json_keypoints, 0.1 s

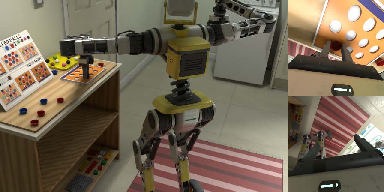R 279 -395 244, 0 0 -100, 0 -100 0, 110. L 398 377 41, 0 0 -100, 88 -47 0, 35. Base. Camera -1310 759 851, 80 -35 -48, -38 -92 4
{"right": {"points": [278.7, -394.8, 364.5, 278.7, -329.7, 244.5, 278.7, -459.7, 244.4]}, "left": {"points": [397.4, 377.2, 161.1, 421.6, 364.3, 41.1, 373.5, 390.2, 41.1]}, "base": [0.0, 0.0, 0.000]}

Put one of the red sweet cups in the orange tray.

{"left": {"points": [397.5, 377.3, 161.0, 428.2, 360.9, 41.0, 366.9, 393.9, 41.0]}}
